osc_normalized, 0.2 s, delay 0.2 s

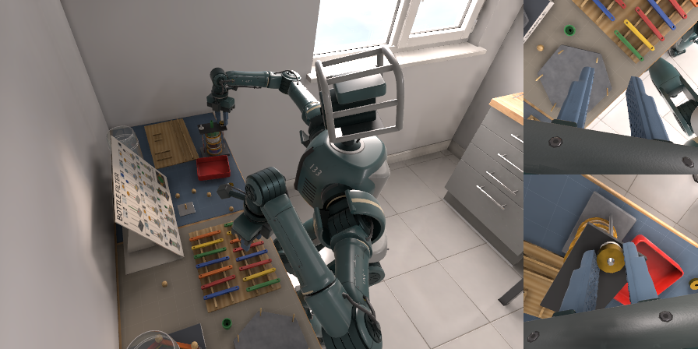R 437 -455 169, 0 0 -100, -89 46 0, 25. L 303 287 340, 13 -11 -98, -65 -76 0, 32. Base. Camera 296 734 979, -2 -72 -69, -100 2 2

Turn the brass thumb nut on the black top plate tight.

[0.000, 0.000, 0.000, -0.002, 0.001, 0.005, 0.35, 0.000, 0.000, 0.000, 0.000, 0.000, 0.000, 0.41, 0.000, 0.000, 0.000]
